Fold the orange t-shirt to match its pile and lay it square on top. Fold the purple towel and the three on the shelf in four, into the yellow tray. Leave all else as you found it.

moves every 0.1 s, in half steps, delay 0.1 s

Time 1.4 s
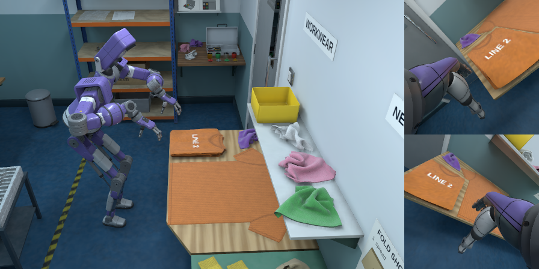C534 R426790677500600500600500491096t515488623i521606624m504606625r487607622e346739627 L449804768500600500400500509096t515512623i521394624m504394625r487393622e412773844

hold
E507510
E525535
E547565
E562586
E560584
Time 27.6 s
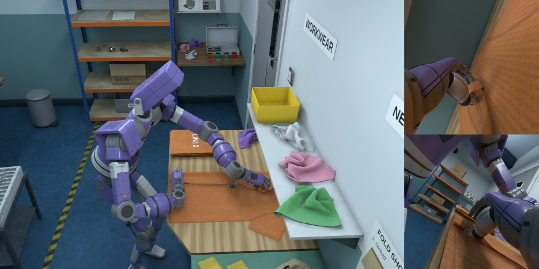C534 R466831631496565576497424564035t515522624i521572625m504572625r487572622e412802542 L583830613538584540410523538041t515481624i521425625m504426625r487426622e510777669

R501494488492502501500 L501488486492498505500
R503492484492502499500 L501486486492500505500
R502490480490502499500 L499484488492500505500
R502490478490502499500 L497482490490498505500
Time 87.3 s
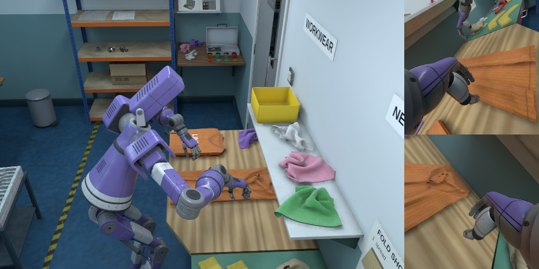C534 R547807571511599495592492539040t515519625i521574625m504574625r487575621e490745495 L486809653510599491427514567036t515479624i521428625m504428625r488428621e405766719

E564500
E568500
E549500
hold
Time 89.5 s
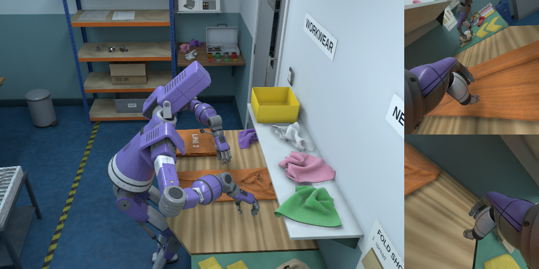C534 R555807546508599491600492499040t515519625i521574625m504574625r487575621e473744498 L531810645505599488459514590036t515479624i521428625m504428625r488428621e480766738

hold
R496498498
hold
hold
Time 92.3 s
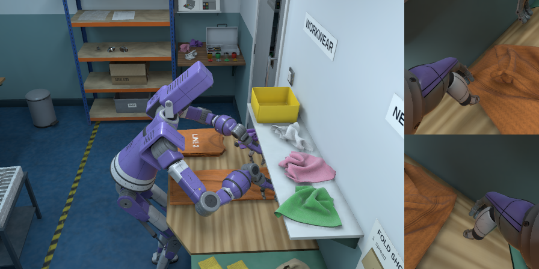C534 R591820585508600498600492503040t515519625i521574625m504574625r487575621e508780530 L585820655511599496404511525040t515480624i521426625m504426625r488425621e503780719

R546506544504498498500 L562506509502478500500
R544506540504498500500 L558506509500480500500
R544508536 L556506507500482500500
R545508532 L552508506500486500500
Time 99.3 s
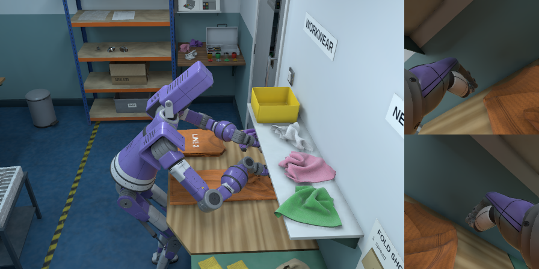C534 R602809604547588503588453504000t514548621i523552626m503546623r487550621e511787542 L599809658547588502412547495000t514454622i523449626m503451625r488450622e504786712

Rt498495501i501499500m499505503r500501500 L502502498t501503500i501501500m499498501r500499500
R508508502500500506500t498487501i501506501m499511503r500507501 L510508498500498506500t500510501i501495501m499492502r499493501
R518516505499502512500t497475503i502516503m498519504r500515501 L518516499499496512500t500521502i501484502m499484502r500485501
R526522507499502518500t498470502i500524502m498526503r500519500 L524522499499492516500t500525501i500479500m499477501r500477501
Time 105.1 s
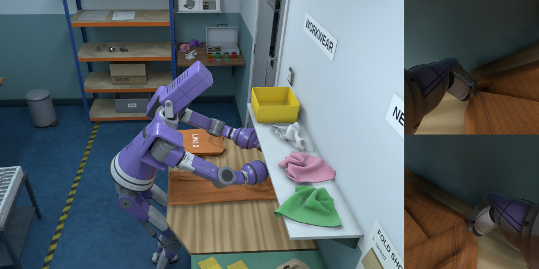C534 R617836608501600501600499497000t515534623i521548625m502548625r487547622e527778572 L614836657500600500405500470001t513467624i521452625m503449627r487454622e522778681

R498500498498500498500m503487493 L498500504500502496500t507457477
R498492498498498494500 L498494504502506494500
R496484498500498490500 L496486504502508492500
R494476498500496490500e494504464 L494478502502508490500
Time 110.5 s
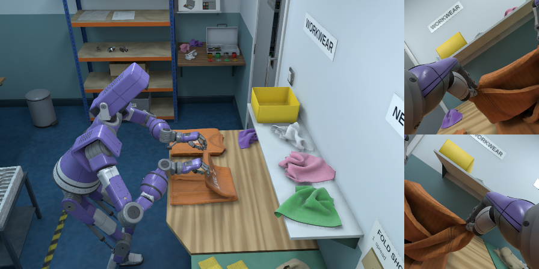C534 R508791597570570510570429510000t515535623i521548625m503548626r487547622e422789523 L505791650571571497430571503001t514466624i521451625m503449627r487453622e415787718

B490499500
hold
hold
hold
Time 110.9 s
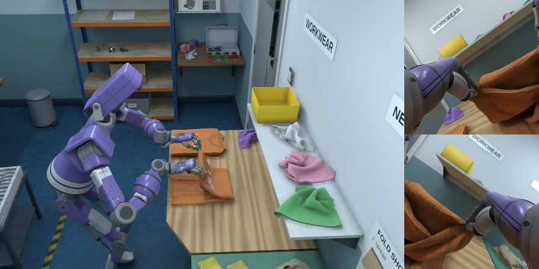C534 R500791597570570510570429510000t515535623i521548625m503548626r487547622e416789522 L497791649571571497429571503001t514466624i521451625m503449627r487453622e409787717

hold
hold
hold
hold
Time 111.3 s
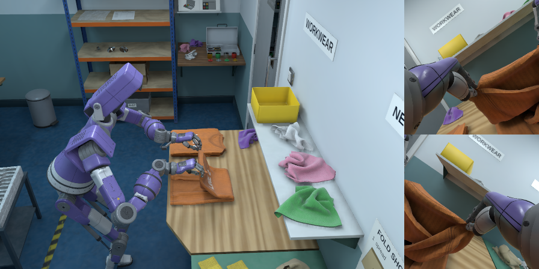C534 R501791597570571510570429510000t515535623i521548625m503548626r487547622e417789522 L497791650571571497429571502001t514466624i521451625m503449627r487453622e410787718

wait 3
R490508500500500496500 L490508500500500496500
R480514499500500490500 L480514499500500490500
R468522496503500486500 L470522499501500486500
R464526496503502484500 L466526498499500484500
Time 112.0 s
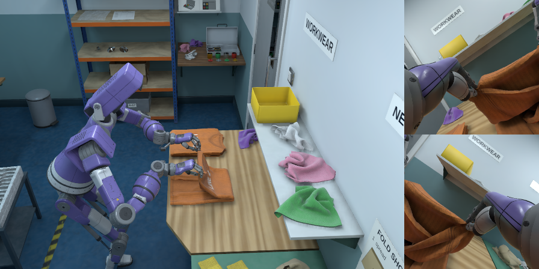C534 R499792597572568511568427510000t515535623i521548625m503548626r487547622e414791522 L496792649573568497432573503001t514466624i521451625m503449627r487453622e407788718

R458536496503502482500 L460536498499500480500
R456540496501502478500 L458540498499500478500
R456546496501502476500e444522497 L456546496499502476500e450524498
R458550496503500476500 L458550496499500476500e456522494
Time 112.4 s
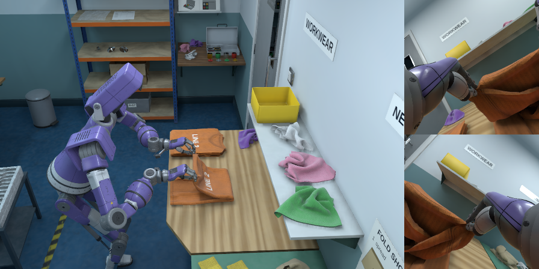C534 R491798596581558511558419508000t515535623i521548625m503548626r487547622e403796521 L488798649581558497442581502001t514466624i521451625m503449627r487453622e398793718

R460554496503500478500 L460554496499500478500e460522490
R462558496503500478500 L460558496499500478500e465522486
R464558496503500480500 L464558496499500480500
R470556497501500482500 L468556496501500482500t507458478
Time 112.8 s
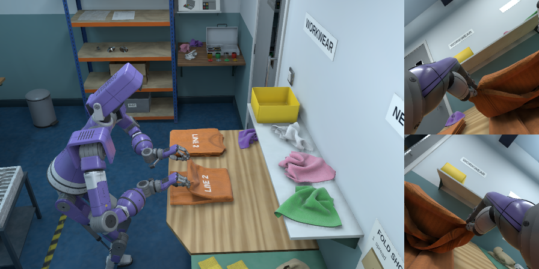C534 R483809595589544512544410506000t515535623i521548625m503548626r487547622e393800522 L480809648590544496456590502001t514466624i521451625m503449627r487453622e389798716

R474554497501502484500 L474554497501500484500
R478550497503500486500 L478550497499500486500
R482542499503500488500 L482542497499500488500
R488536497500500492500 L484536497500500492500
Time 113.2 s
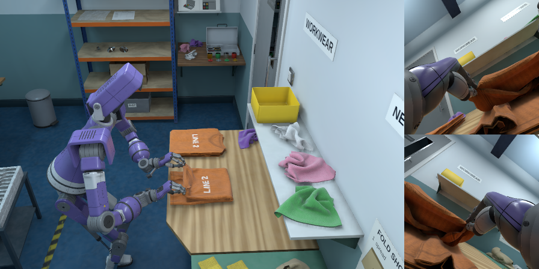C534 R477820595593533512533406504000t515535623i521549625m503548626r487547622e390803525 L474820648594533496467594501001t514465624i521450625m503449627r487453622e385802712

R494518500500500496500 L492518500500500496500
hold
R500500500
hold
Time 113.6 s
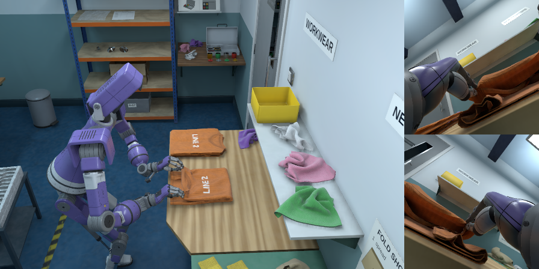C534 R475824594595529513529404504000t515536623i521549625m503548626r487547622e389804527 L472824647596529496471596501001t514465624i521450625m503449627r487453622e385804710

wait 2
L502500500
R502500498 L502502502
hold
L502500500
hold
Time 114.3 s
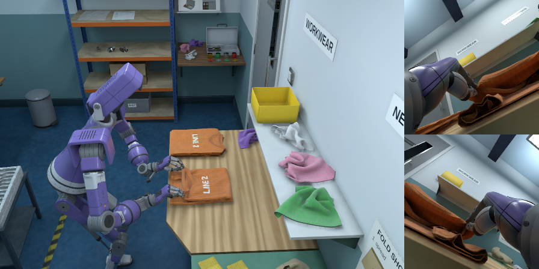C534 R476824594595529513529404504000t515536623i521549625m503548626r487547622e389804527 L472824647596529496471596501001t514465624i521450625m503449627r487453622e385804710

hold
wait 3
R490502500500500496500 L494502502500500496500
R480502497500500494500 L488502501500500494500
R474504497500500492500 L486504501500500492500
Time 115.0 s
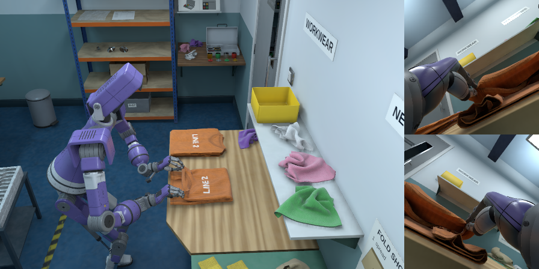C534 R475824594595529513528404504000t515536623i521549625m503548626r487547622e389804527 L472824647596528496472596501001t514465624i521450625m503449627r487453622e385804709

R476502497500500492500 L486502501500500492500
R486502499 L492502502
hold
hold
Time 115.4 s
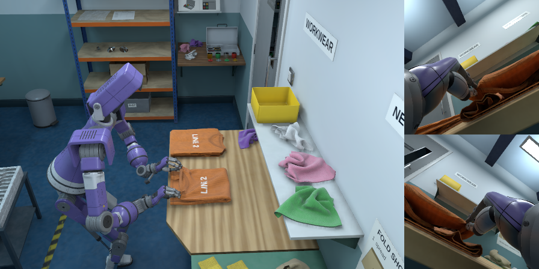C534 R471825594596524513524403504000t515536623i521549625m503548626r487547622e387804527 L470825648597524496476597502001t514465624i521450626m503449627r487453622e384804709

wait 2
Rt504534483i497479489m502489493r500502500 L498498500t506463481i497523488m502514491r500498500
R498496498t502517494i499496497m501503498r499512501 L498496500t503481492i499506496m501500496r500492500
Rt500495500i500516500m500517499r499524502 L498496500t501504499i500486500m501485498r499482500
R498496500t499486501i499521500m499520499r499521500 L498496500t501514501i500479500m501482499r500481500
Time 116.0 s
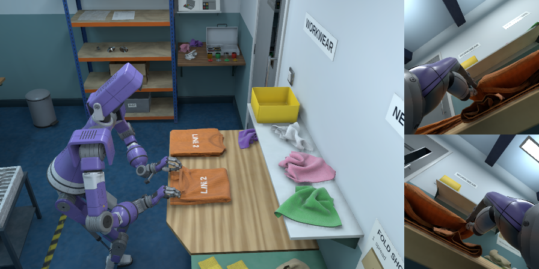C534 R470824594596524513524403504000t516537623i521552626m504552626r487554622e387804527 L469824648597524496476597501002t514463623i521448626m504445626r487448622e384804709

R498496500t499481502i499521499m500519499r501513499 L498496502t501518502i499479499m500483499r501488499
R498494500t499488501i500512500m500510500 L498496500i500488499m500491499r501491499
R498496500t500496500i500503500m500503500r501502499 L498496500t500504500i500497500m500498500
R498496500 L498496500i500501501r500496500
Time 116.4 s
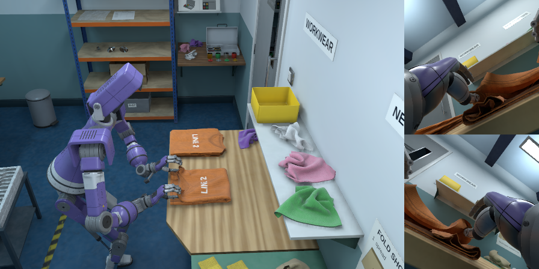C534 R470823594596524513524403504037t515521624i521573625m504573625r487571622e387804526 L469823648597524496476597501037t515479625i521427625m504427625r488432621e384804710

R498496500t500501500 L498496500t500499500
R498496500 L498496500i500501500
R498496500 L498496500
hold
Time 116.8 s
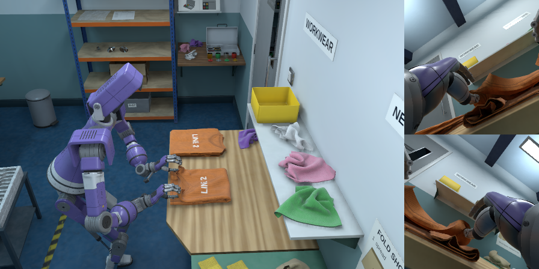C534 R470822593596524513524403504036t515522624i521572625m504572625r487572621e387804526 L469822648597524496476597501036t515479625i521428626m504428625r488428621e383804710

hold
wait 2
R474496499500500504500 L474496499500500504500
R450492498500500510500 L450490500500500510500
R446484493499500514500 L448484501499500514500
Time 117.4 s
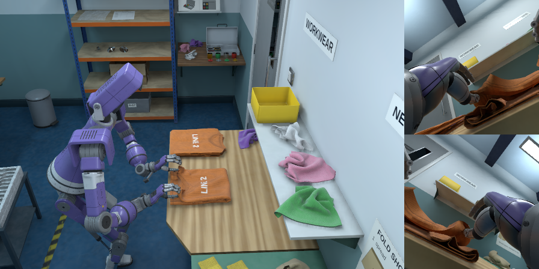C534 R468822593596525513525403504035t515522624i521572625m504572625r487572621e385803525 L467822648597525496475597501036t515479625i521428625m504428625r488428621e382803711

R464480492497498518500 L464480504501502520500e482474533
R487476487495496526500e494464458 L483476511503504526500
R499472484494496532500 L497472516502506532500
R505468480494494534500 L503470520502506534500
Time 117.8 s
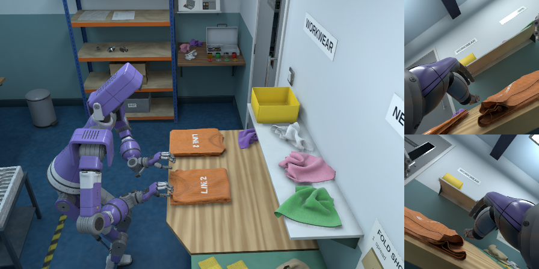C534 R460819592592536513535407505035t515522624i521572625m504572625r487572621e380798518 L459819648593536495464593502036t515479625i521428625m504428625r488428621e377798718

R507468478494494534500 L505468524502506534500
R511468475494494532500 L505468526502506532500
R513470475495494530500 L507470526503506528500
R513476477495494524500 L507476524503504524500
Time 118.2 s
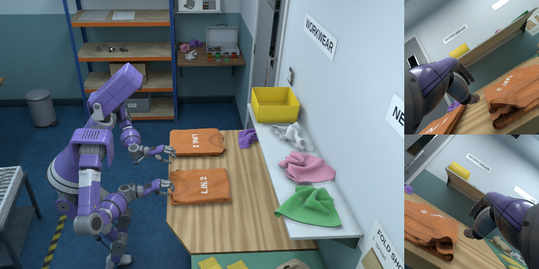C534 R461814588580558515557418511035t515522624i521572625m504572625r487572621e382788508 L459814653581558492442582506036t515479625i521428625m504428625r488428621e378788728

R511482483497496518500 L505482520501504518500
R506490490500498510500 L501488512502502510500
R502494496500500504500
L500500500
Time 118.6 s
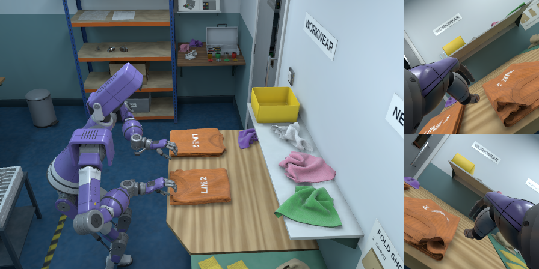C534 R463810584569570516569429515035t515522624i521572625m504572625r487572621e386779502 L459810657570570491430571509036t515479625i521428625m504428625r488428621e379779733

hold
hold
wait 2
L500500498
hold
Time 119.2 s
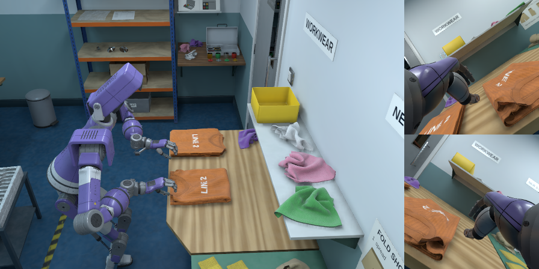C534 R463809583569571515569429515035t515522624i521572625m504572625r487572621e386779502 L459810657570570491430571509036t515479625i521428625m504428625r488428621e379779733

hold
hold
R508504502498500506500 L508502498500500506500
R516506505497502512500 L514506497501500514500
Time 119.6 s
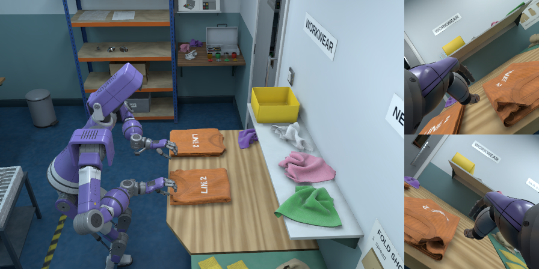C534 R463809583569571515569429515035t515522624i521572625m504572625r487572621e386779502 L460810657570571491430571509036t515479625i521428625m504428625r488428621e379780733

R522506509497502518500 L522508493501498518500
R523508511495502522500 L524508491503498520500
R525510511495502524500 L526510491503498524500
R527512513495502528500 L529512489503498528500
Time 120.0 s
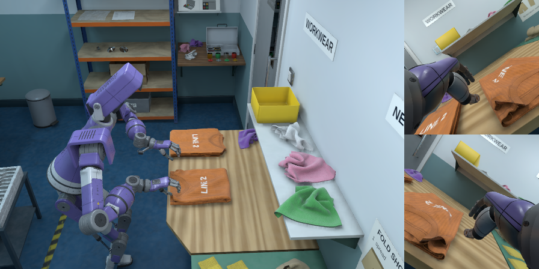C534 R466811585561578513577438516035t515522624i521572625m504572625r487572621e390781504 L463811656562578492422562509036t515479625i521428625m504428625r488428621e384781731

R529514513495502530500 L531514487503498530500
R531516516494502532500e557508523 L533516488504498532500e559504481
R531518518492502534500 L533518488504498534500
R527520517492502536500 L529520485504498536500
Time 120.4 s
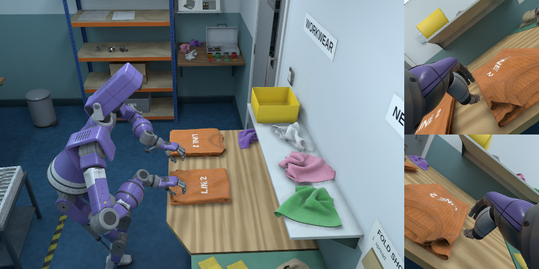C534 R473815588541591508590459517035t515522624i521572625m504572625r487572621e400784509 L470815653541591496409541509036t515479625i521428625m504428625r488428621e394783728

R523524519494502534500 L525524483502498534500
R523524519497502528500 L525524481503496528500
R521528521497504524500 L523528481503496524500
R519530521495504524500 L521530481501496524500
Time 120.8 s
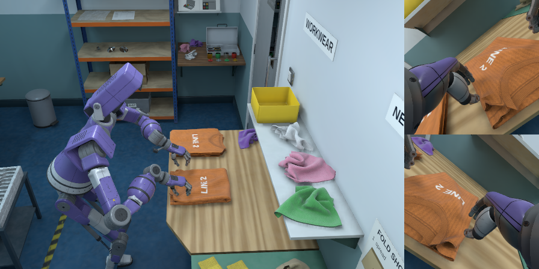C534 R477821592519598504597480517035t515522624i521572625m504572625r487572621e411787516 L474821650520598498402520508036t515479625i521428625m504428625r488428621e405785721

R517530521495504524500 L519530483501496524500
R513528517497504520500 L515528485501496520500
R507526510497504516500 L510526491501496516500
R504524504498502510500 L504524496502498510500
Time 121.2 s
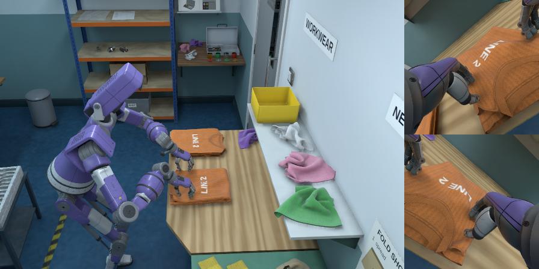C534 R479827596503600500599496514035t515522624i521572625m504572625r487572621e418790524 L477827646504600500400504505036t515479625i521428625m504428625r488428621e412788714

R502520502500502504500 L500520500
R500518500 L500518500500500502500
R500516500500500500500 L500516500
R500514500 L500514500e500500502
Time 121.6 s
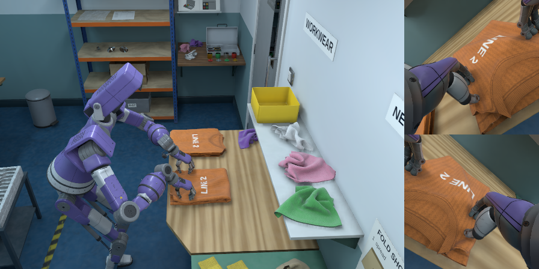C534 R480831596500600500599500513035t515522624i521572625m504572625r487572621e419791526 L477831646500600500400500505036t515479625i521428625m504428625r488428621e413789712

R500512500 L500510500
R500508500e502498496 L500508500
R500504500e502496496
hold
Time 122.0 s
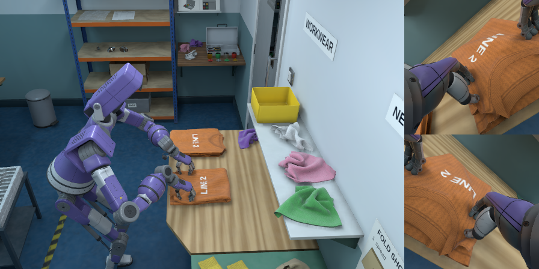C534 R480833596500600500599500513035t515522624i521572625m504572625r487572621e419791526 L477833646500600500400500505036t515479625i521428625m504428625r488428621e413789712

hold
Lt499499500
hold
R498502500 L498502500
R490502500 L490500500
R480500499 L480500499
R478500499i501499500 L476500499
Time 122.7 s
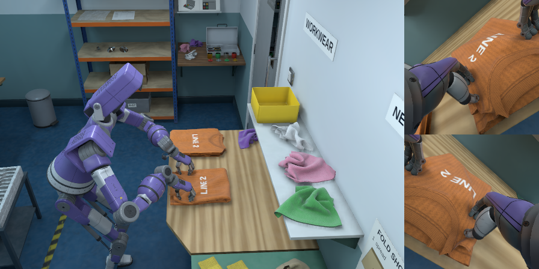C534 R479833596500600500599500513035t515522624i521572625m504572625r487572621e418791526 L477833646500600500400500504035t515478625i521428625m504428625r488428621e413789713

R480500499 L478502499i500501500
R482502499 L480502501t500501500
R482502499 L482502501
R484500499i500499501 L484500499t500501499m499500499
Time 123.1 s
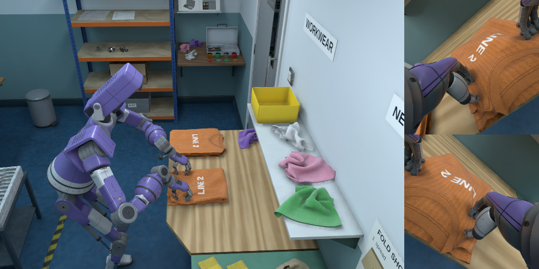C534 R475833596500600500599500513035t515522624i522572625m504572625r487572621e416792525 L472833646500600500400500505034t515477625i521428625m504428626r488428621e410790714

R488500499 L488500499
R492500500i499499500 L490500500
R494500500 L494500500t500501500
R496494500 L496494500t500500501i500502500r500502500
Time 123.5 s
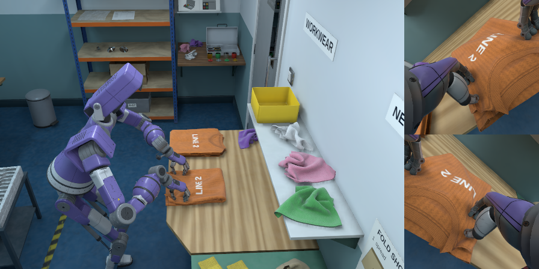C534 R472833596500600500599500513035t515522624i521572626m504572625r487572621e415792524 L469833646500600500400500504035t515478624i521428625m503428625r488428621e409790715

R498484500 L498484500t501496500i500504499m501501500r500505500
R500472498 L500472502t501491499i500506499m501502500
R500466496 L500466502t501491498i500505499m501503500r500504500
R500462496500498498500 L500464504500500498500t500504501i500496501m500499501r500496500
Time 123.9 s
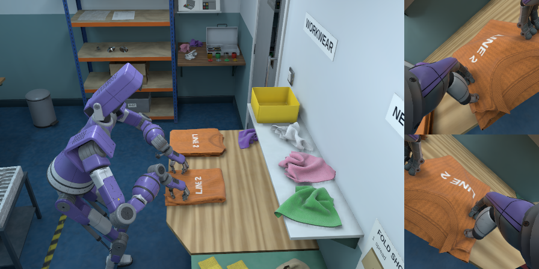C534 R471830595500600500599500513035t515522624i521571626m504572625r487572621e415791524 L469830646500600500400500505029t515474624i521432625m504429625r488432621e410790715

R498464490500496496500i500501500 L498464508500500496500e503482514
R497464480502492494500 L495462518500500492500r500495500e497478524
R496462468502492492500 L495462528498500492500
R494460456502490490500e477454445 L494462536498500490500
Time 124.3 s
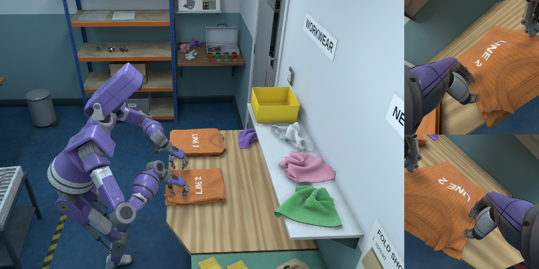C534 R471822593503600500599497516035t515522624i521572626m504572625r487572621e415788520 L468823648503600500400503505034t515477625i521429626m504428625r488428621e410786718

R494462456500490492500e475448445 L494462538500500492500
R497478470500494496500 L495478526500500494500
hold
hold
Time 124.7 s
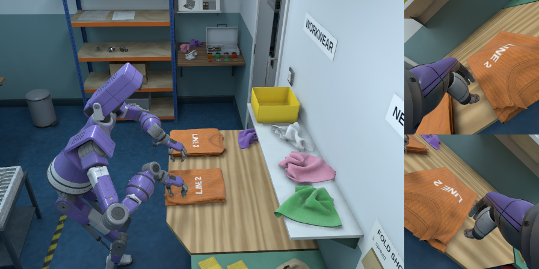C534 R470815585508600501597491522035t515522624i521572626m504572625r487572621e411779511 L467816655509600500401509505035t515478625i521428626m504428626r488427621e406781724

R500500500
E500502
E500511
E500523
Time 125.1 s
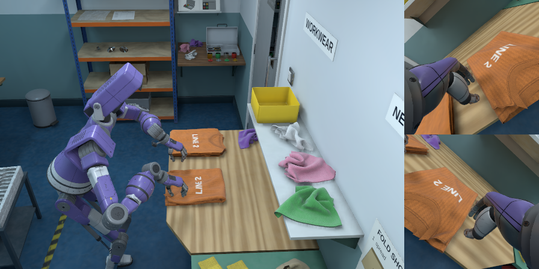C534 R470815585508600502597492522035t515522624i521572626m504572625r487572621e411779510 L467816655509600499401509505035t515478625i521428626m504428626r488427621e406781724

E500526
hold
hold
hold
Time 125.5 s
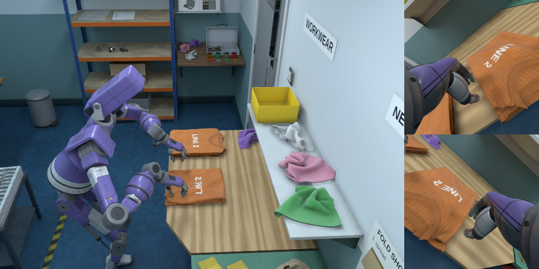C534 R470816585508600502597492522035t515522624i521572626m504572625r487572621e411779510 L467816655509600500401509505035t515478625i521428626m504428626r488427621e406781724

hold
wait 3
B501499501
B500497504
B499494508
